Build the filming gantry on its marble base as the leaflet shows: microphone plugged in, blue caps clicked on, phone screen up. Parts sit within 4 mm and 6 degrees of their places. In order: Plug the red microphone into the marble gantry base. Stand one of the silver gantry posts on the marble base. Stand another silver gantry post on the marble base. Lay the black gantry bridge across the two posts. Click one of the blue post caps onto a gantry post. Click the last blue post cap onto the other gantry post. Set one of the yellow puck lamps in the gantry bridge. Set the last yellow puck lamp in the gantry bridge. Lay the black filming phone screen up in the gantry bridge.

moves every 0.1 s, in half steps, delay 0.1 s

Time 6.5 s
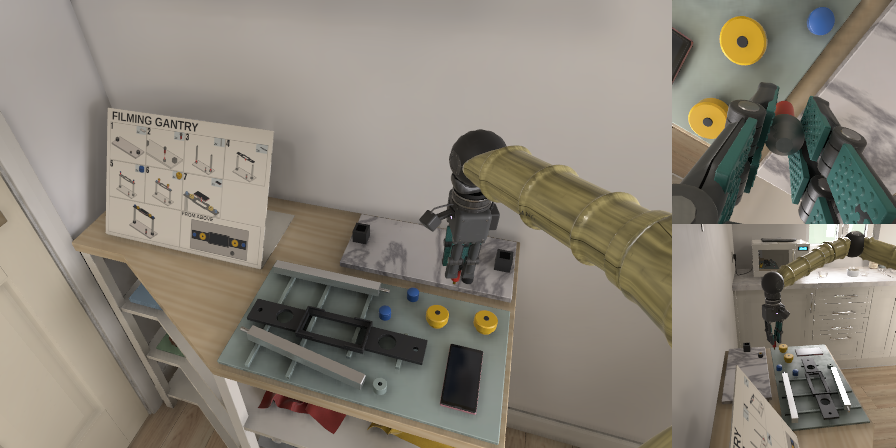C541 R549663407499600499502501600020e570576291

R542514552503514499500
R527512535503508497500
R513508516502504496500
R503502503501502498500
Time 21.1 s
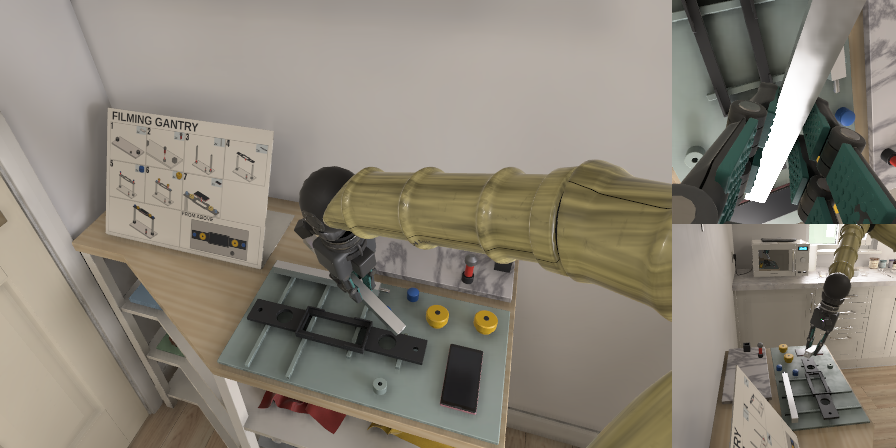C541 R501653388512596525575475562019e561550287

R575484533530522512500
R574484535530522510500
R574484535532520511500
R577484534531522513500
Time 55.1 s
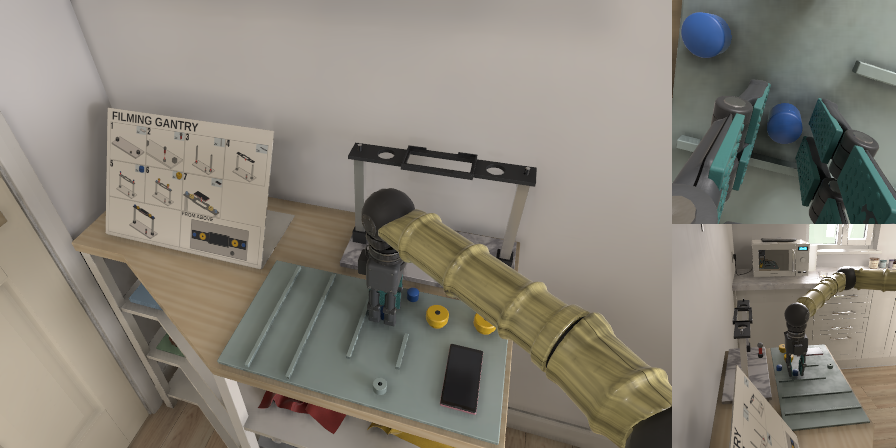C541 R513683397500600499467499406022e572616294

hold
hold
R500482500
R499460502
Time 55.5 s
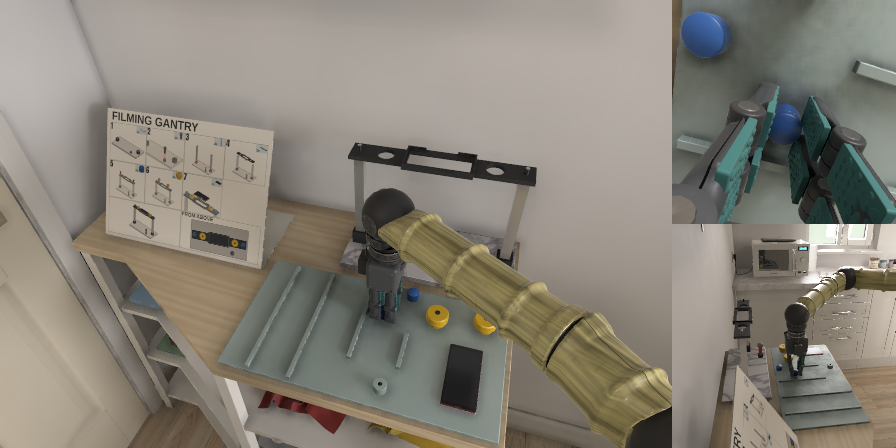C541 R513683397500600499467499406020e572616294

R495436513
R489424526
R485416541e479464535
R480416548501500498500
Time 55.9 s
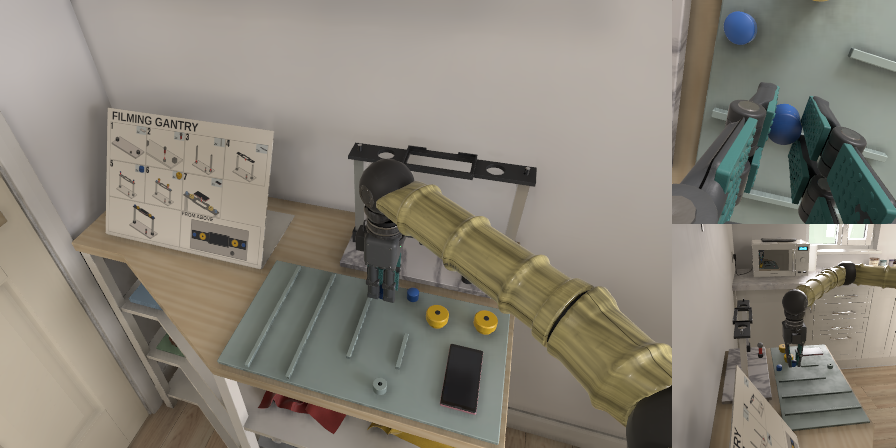C541 R512669401500600499467499406020e571609296

R481414553
R480412554
R479412552
R481414553e462462541
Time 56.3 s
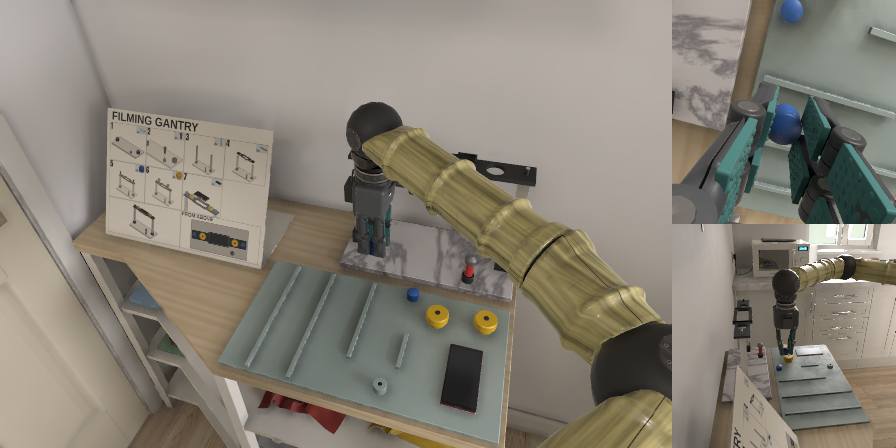C541 R508650413500600499467500406020e564600306

R481416553
R481414553
R478416554
R480418554
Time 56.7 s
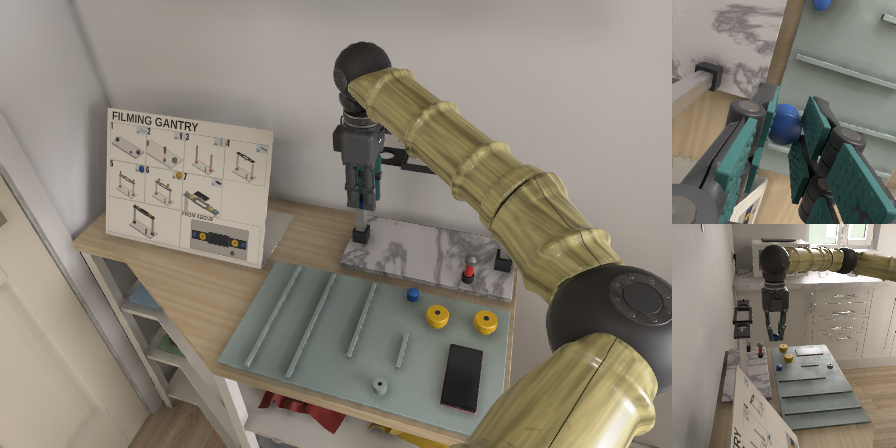C541 R504632424500600499467499406020e555591315

R484428567
R487442579
R489468586e416486558
R494486584e415494556
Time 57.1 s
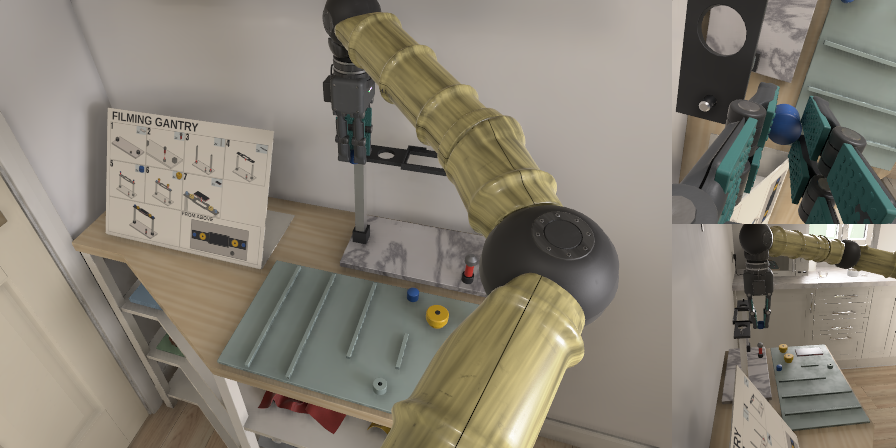C541 R501617439500600499467499406020e541582326

R500500565e433500542
R502500544
R500502522
hold
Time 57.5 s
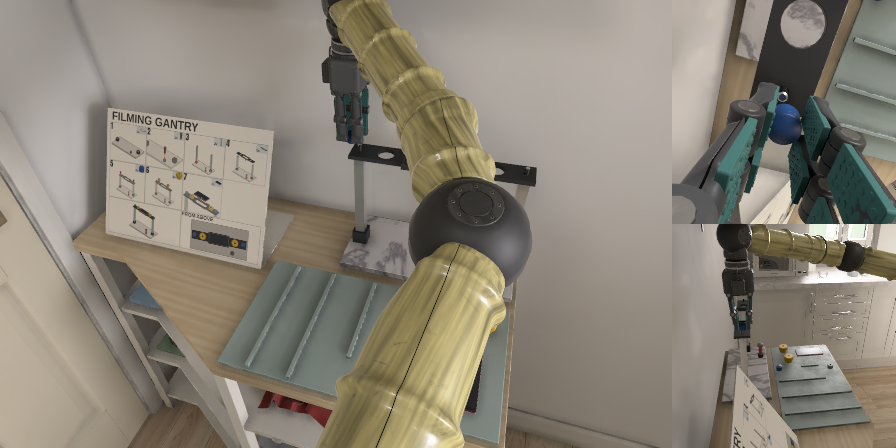C541 R501616452500600499467499406020e525581336

hold
hold
hold
R504500500
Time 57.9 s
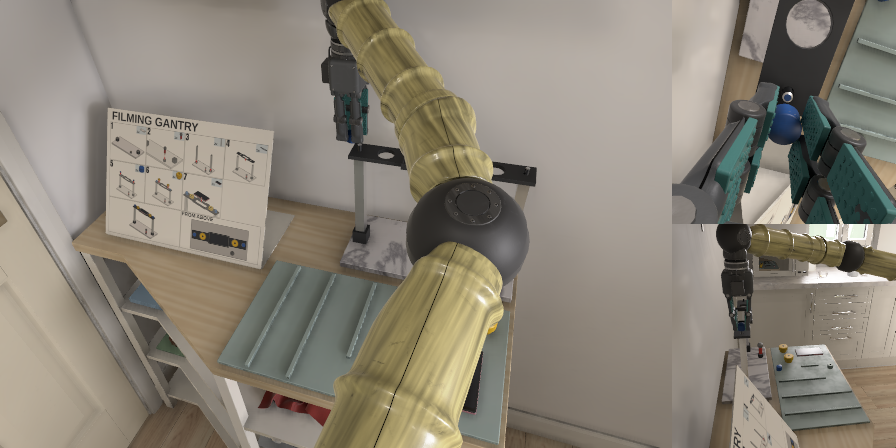C541 R501617452501600500467500406020e525581337

R510500497
R510500496
R510502497
R510502497500502500500
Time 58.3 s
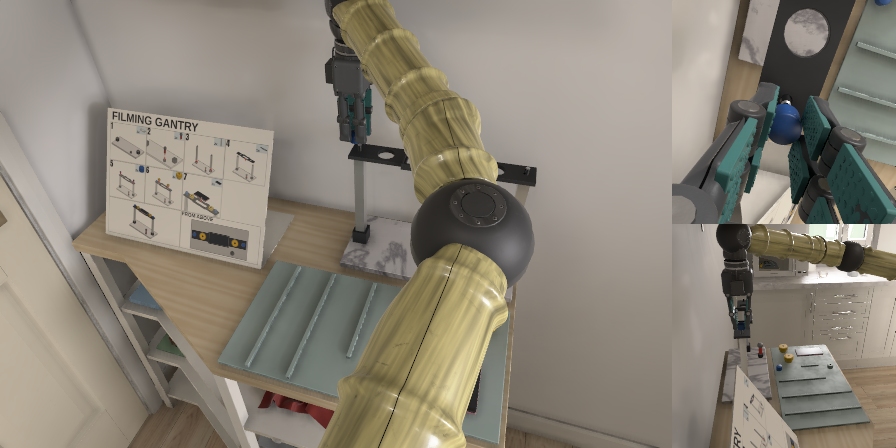C541 R502617452501600500467500406020e526581336

R510502497
R505504498
R503508499
R500510500
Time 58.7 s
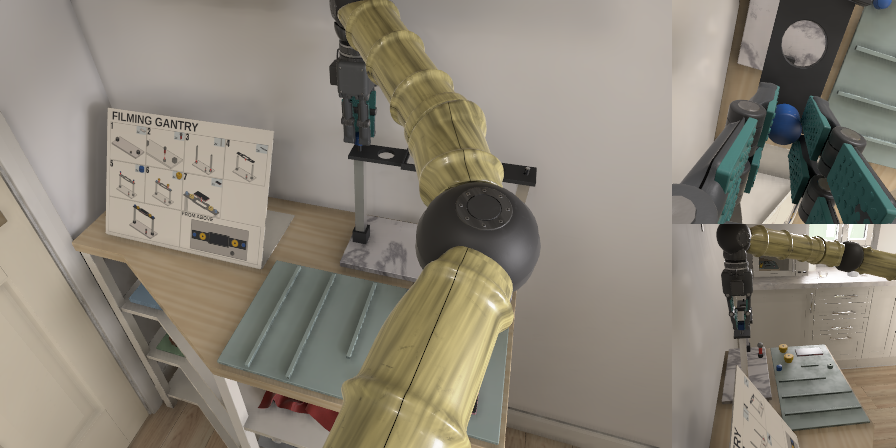C541 R504618451501600500466500406020e527581335

R500510500
R500510500
R500510500
R500510500
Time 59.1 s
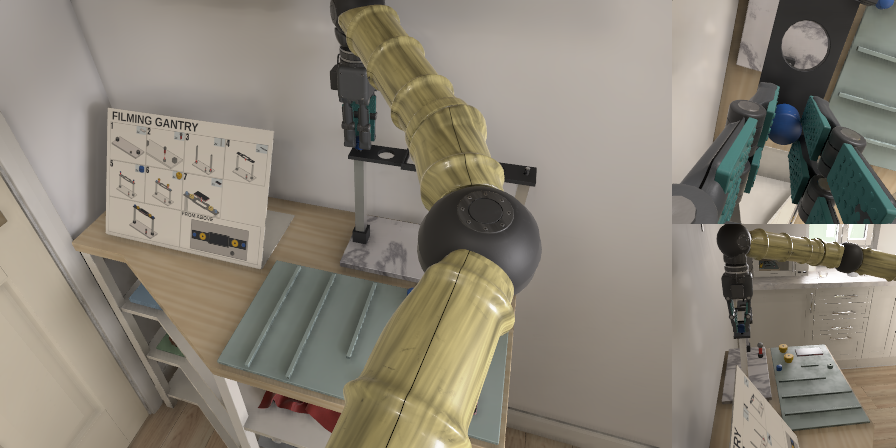C541 R504620451501600500466500406020e527583335

R500510500
R500510500502500501500
R498510499
R500514500
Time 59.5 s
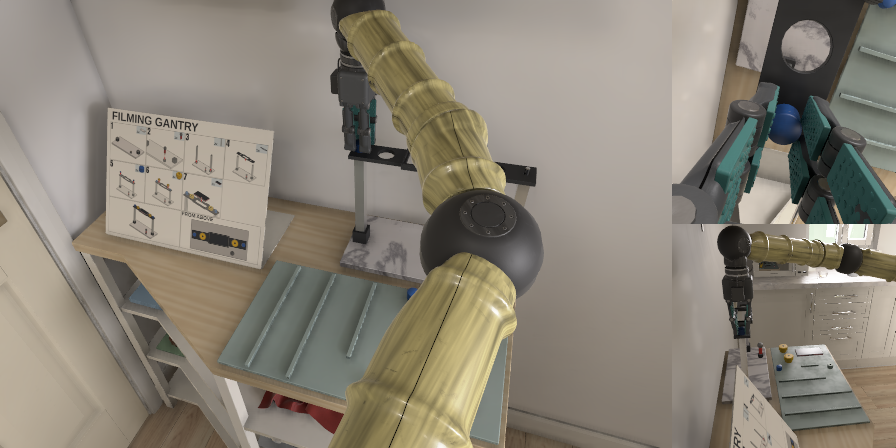C541 R504622451500600500466500406020e528584335

R500518500
R501524503
R501528503
R501532503
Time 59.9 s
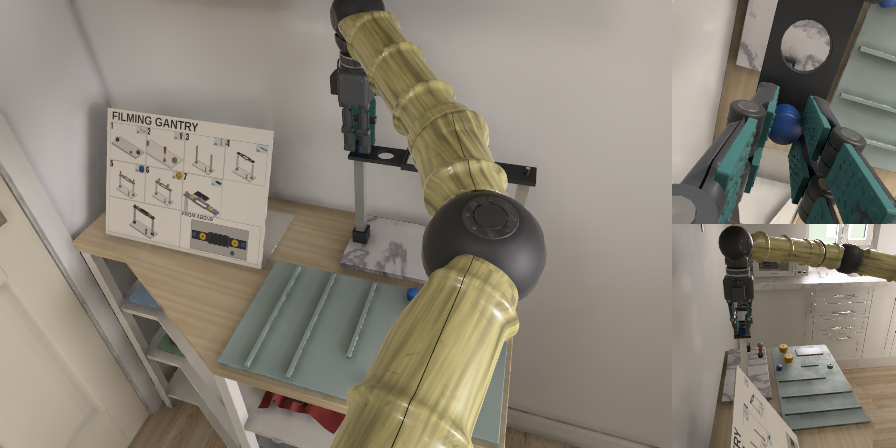C541 R504622451501600501466501406020e529584335

R501538503
R502504505
R502504505
hold
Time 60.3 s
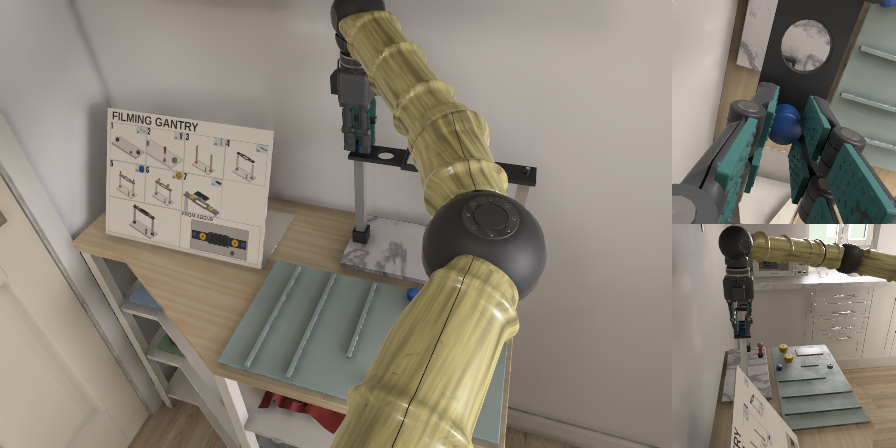C541 R504622451500600501466501406020e529584335

hold
hold
hold
hold
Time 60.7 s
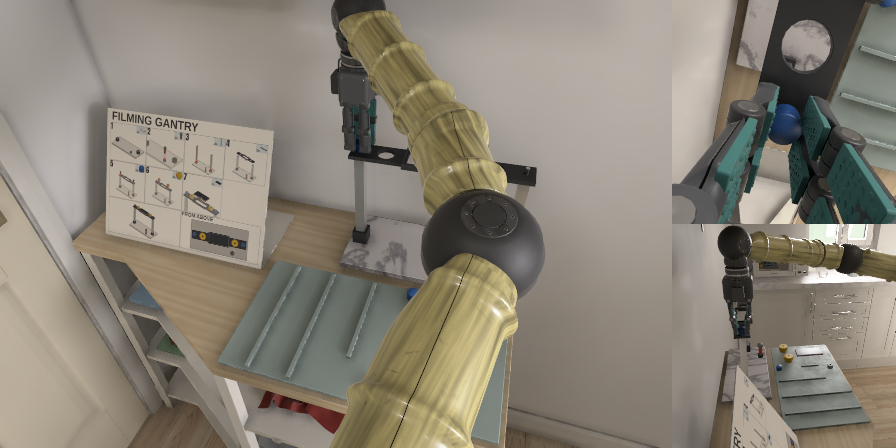C541 R504622451500600500466500406020e528584335

R500500500500500500500
hold
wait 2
R500500500500500500518
hold
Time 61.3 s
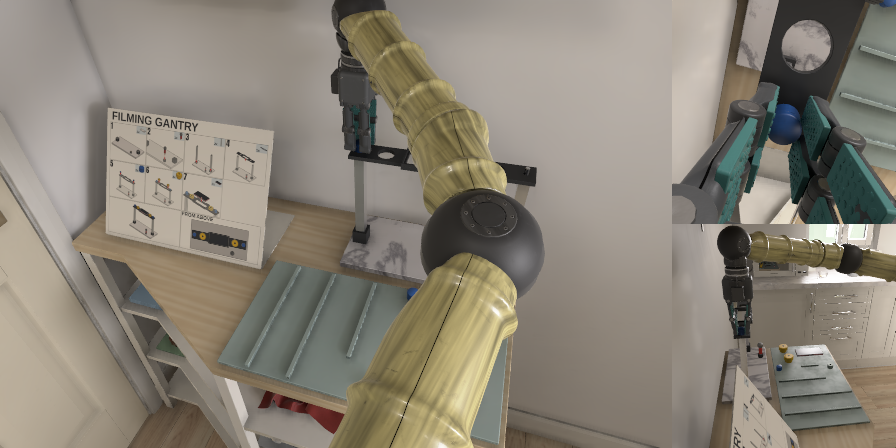C541 R504622451500600500466500406020e528584335

hold
hold
hold
R499488497
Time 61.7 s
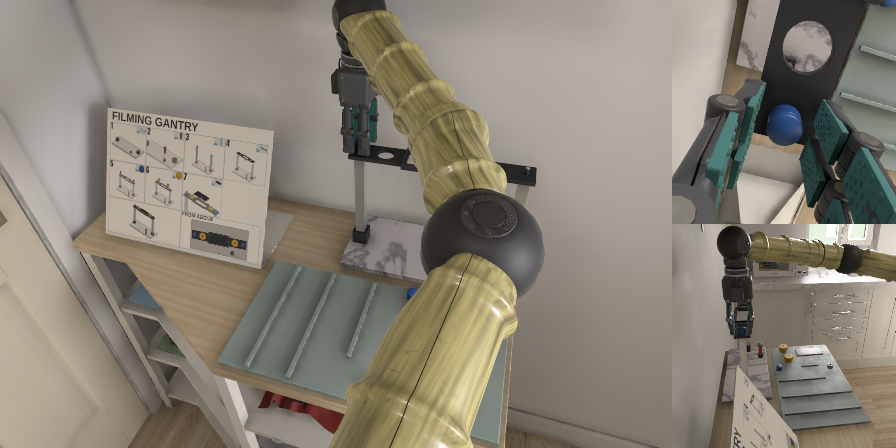C541 R504622451500600500466500406038e528584335

R500472496
R503468471
R507480436
R517500412
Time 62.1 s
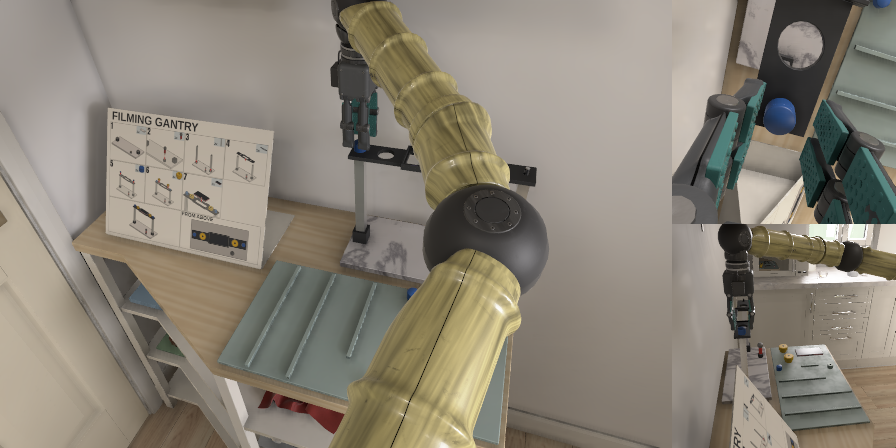C541 R504617449500600500466500406038e530581333

R522518405500500500500
R525544417
R529568434497498501500
R536586450e558554454
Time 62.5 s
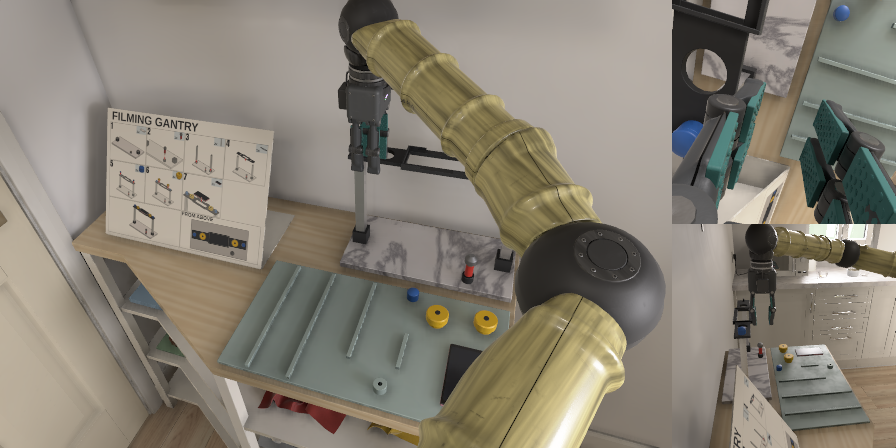C541 R508621431501600502466502406038e549583319

R538592459
R537592461
R535590462
R535588462
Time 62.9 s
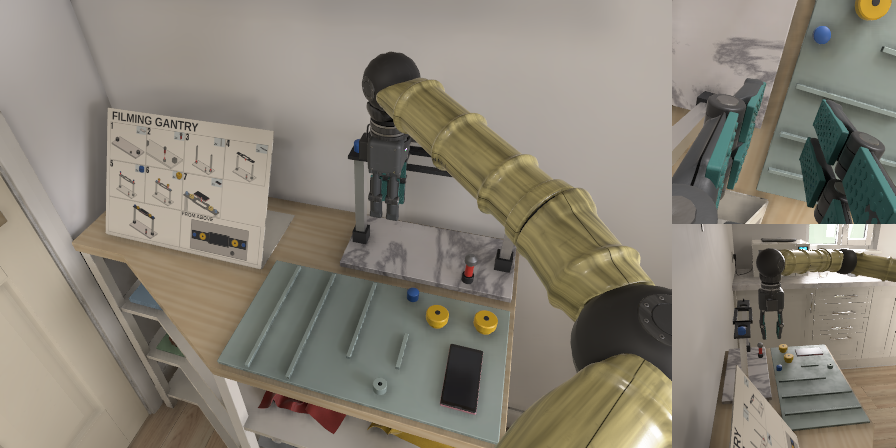C541 R516640421501600500467501406038e561594309

R535590462e536552461
R536586465
R533582466
R527566472
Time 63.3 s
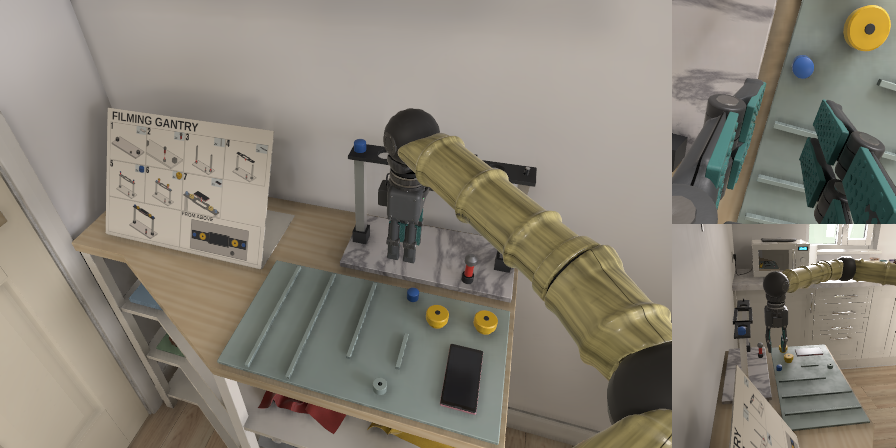C541 R524659413500600500467500406038e568603301

R516544481
R508524490
R502508496
hold
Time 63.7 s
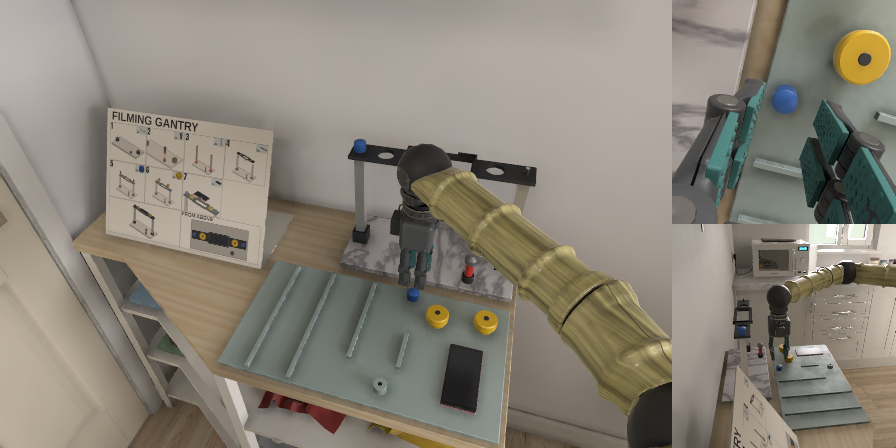C541 R528670408500600500467500406038e571608296

hold
R499516502
R499532502
R498544499
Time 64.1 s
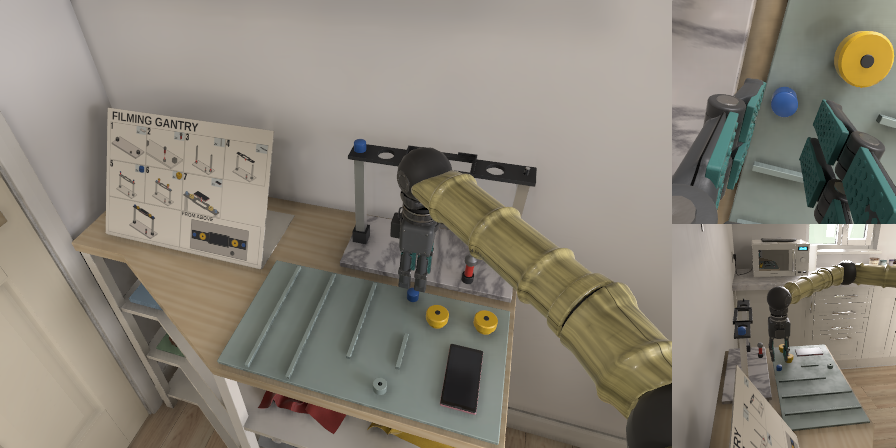C541 R528672408500600500467500406038e571609296

R498546499
R498542499
R500534500
R500520500
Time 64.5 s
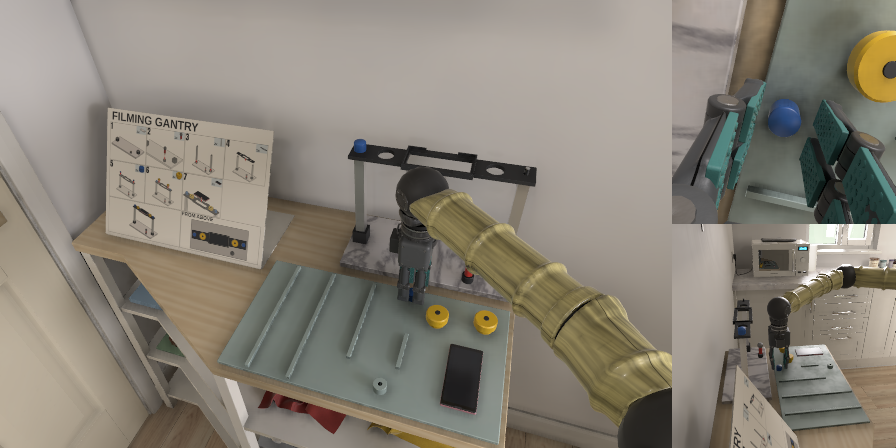C541 R528682408500600500467500406038e571613297

hold
hold
R500498500500500500462
hold
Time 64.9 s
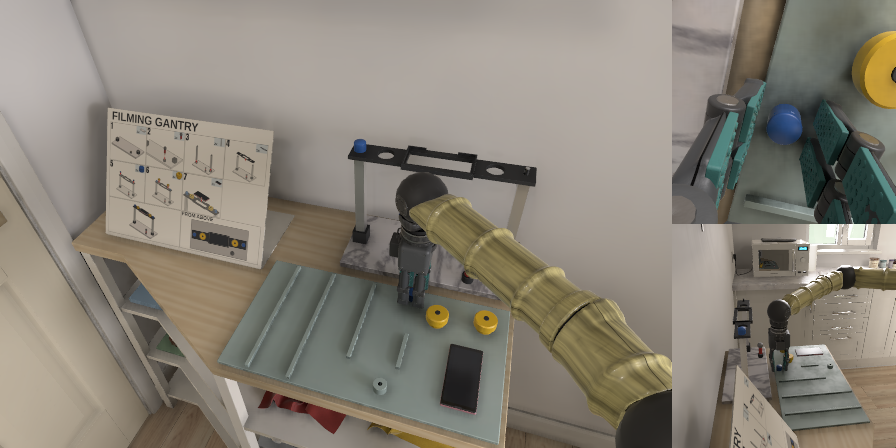C541 R528683408500600500467500406038e571614297

R500500500
hold
hold
hold
R500480500
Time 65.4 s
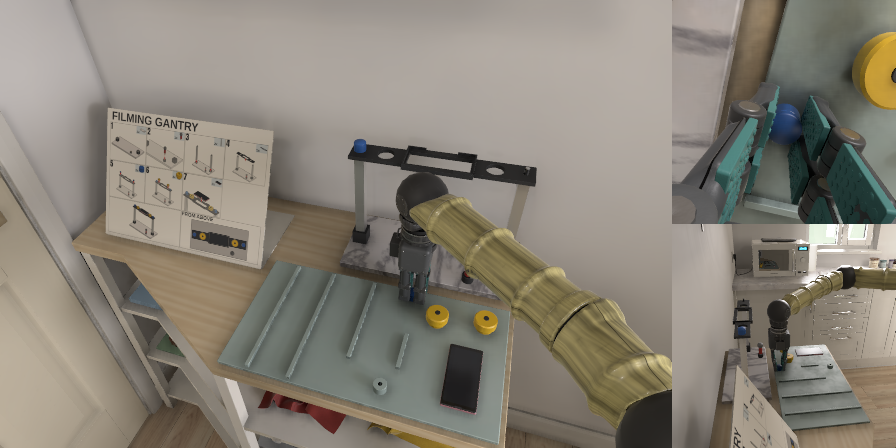C541 R528683408500600500467500406020e571614297

R502456501
R516428502e503474499
R531412504
R543404507
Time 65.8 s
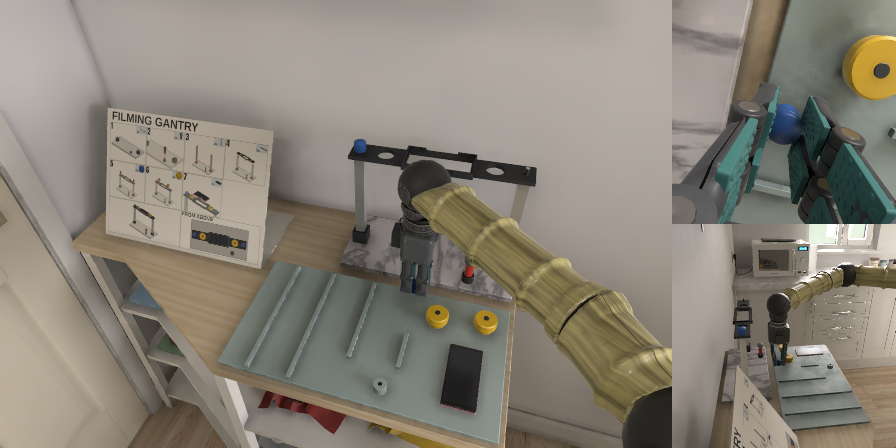C541 R529675408500600500467500406020e571610296

R549404507498500499500
R553404509
R555404509e500458494
R553402509e498460495
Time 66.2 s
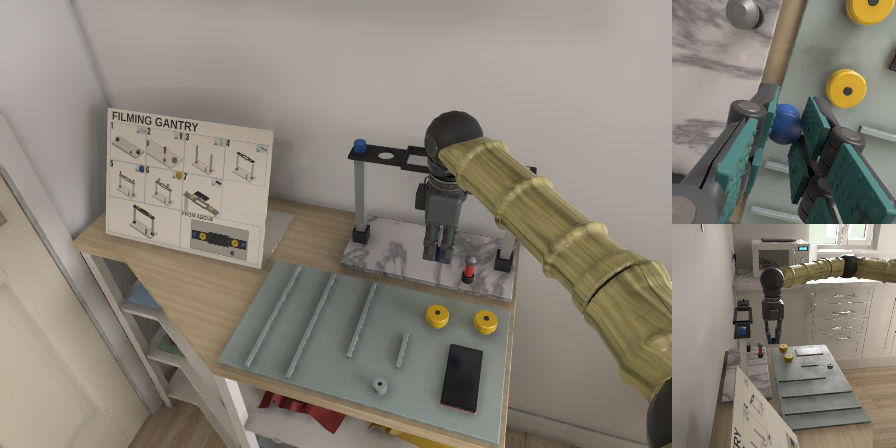C541 R540654410500600500467500406020e572600295

R553402507e496456500
R553402509e493450501
R554406511e490452504
R560414522e481462520
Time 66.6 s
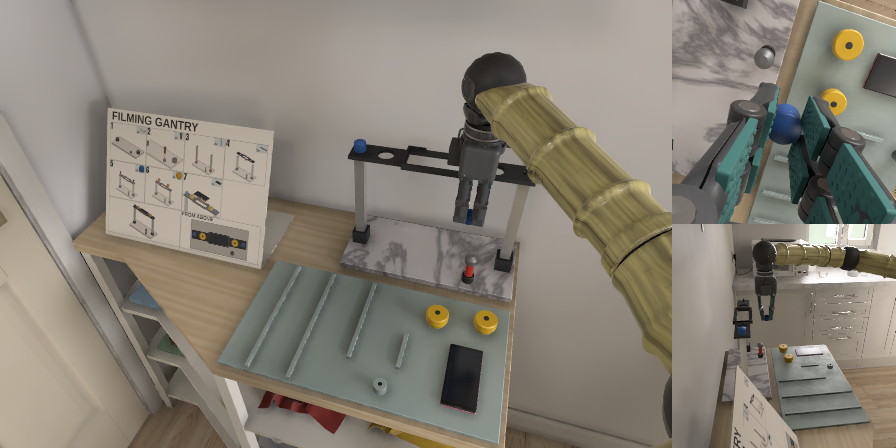C541 R552633411500600499467499406020e572590294

R565426535
R568454551
R564478561
R551494555
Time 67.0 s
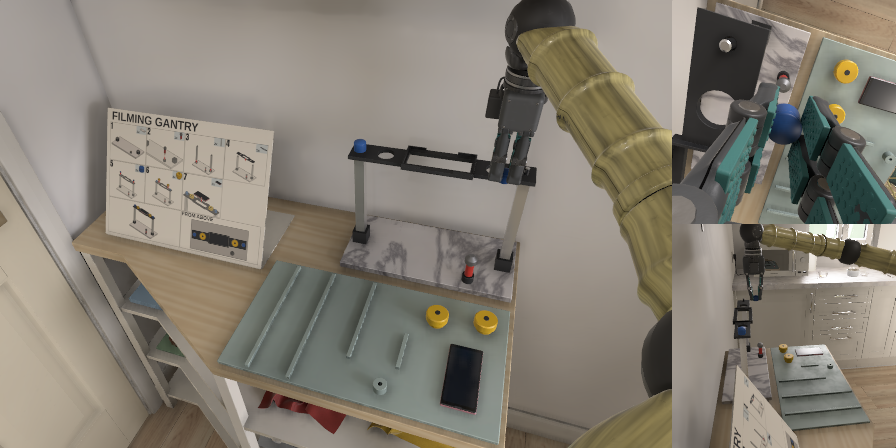C541 R566618418499600499467499406020e566583301

R533502540
R516504519
hold
hold
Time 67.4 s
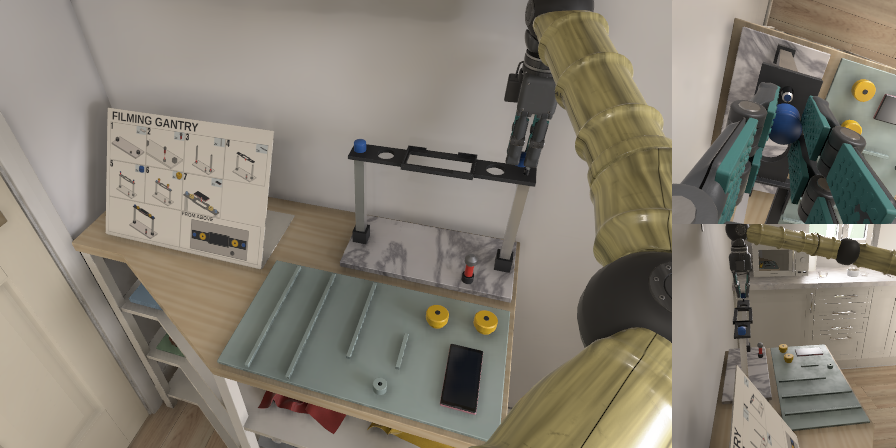C541 R574617427500600499467499406020e558582310

hold
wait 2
R497500501
hold
hold
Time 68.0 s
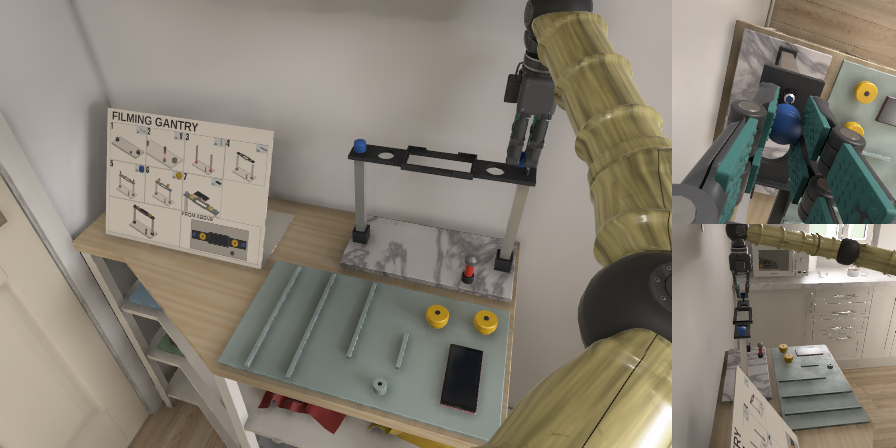C541 R574617427501600499467500406020e558582310

hold
R501498498
R505500498
R508500497
R510500497
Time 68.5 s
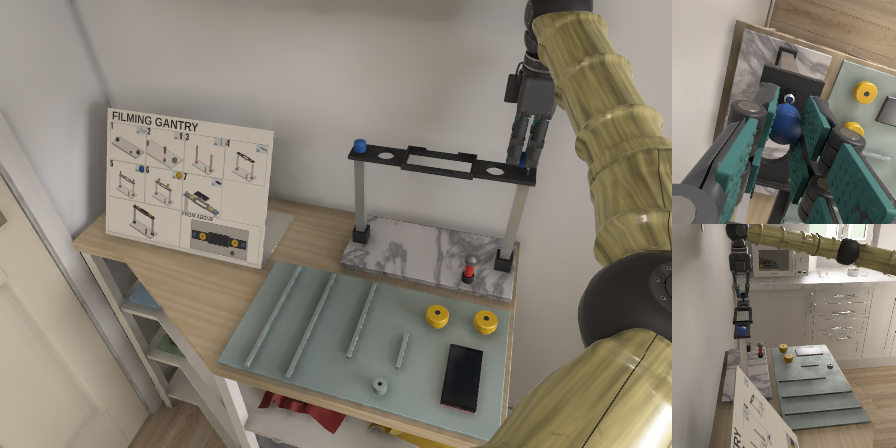C541 R574617427501600499467500406020e558582310

R510500496
R510500496
R508502497
R503506499
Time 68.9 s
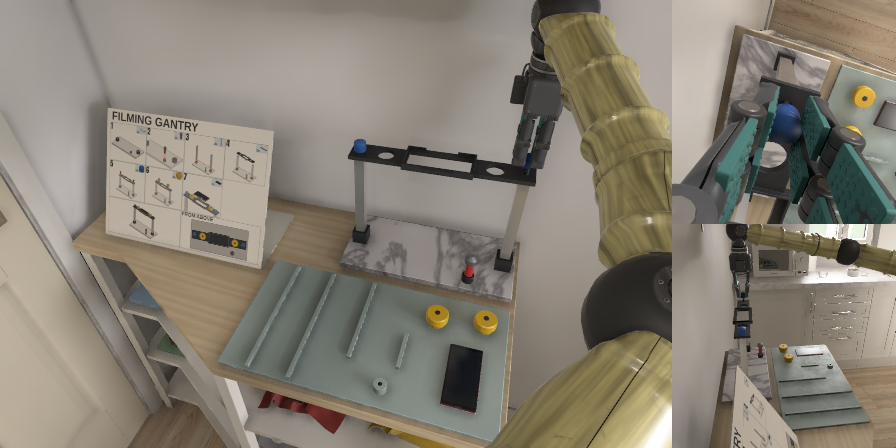C541 R577617426501600499467500406020e559582310

R500510500
R500510500
R500510500
R498510499
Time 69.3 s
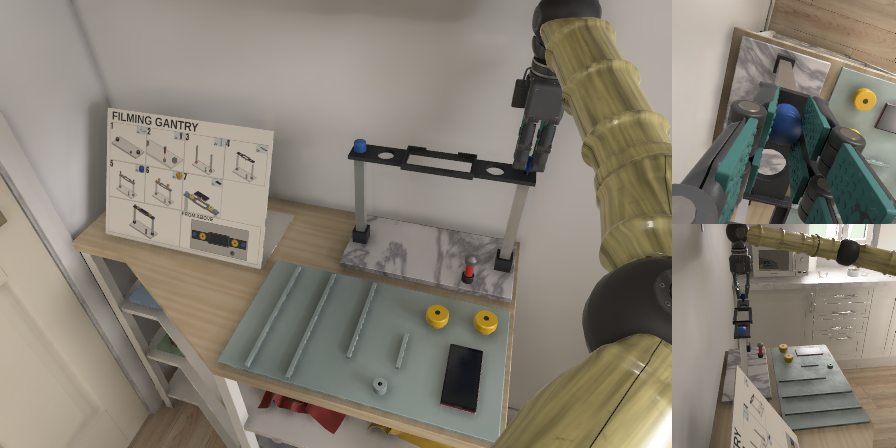C541 R577619426501600499467500406020e559583309

R498510499
R498510499
R500510500
R500510500
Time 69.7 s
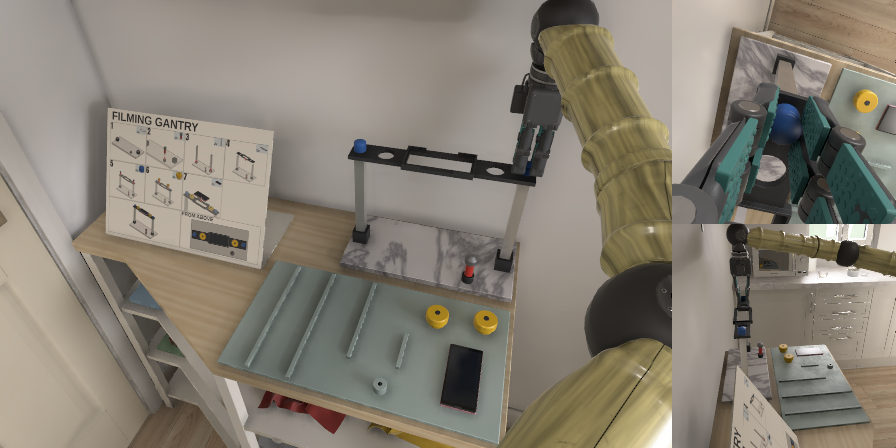C541 R577622426501600499467500406020e560584309

R500512500
R499518502
R501522503
R501526503
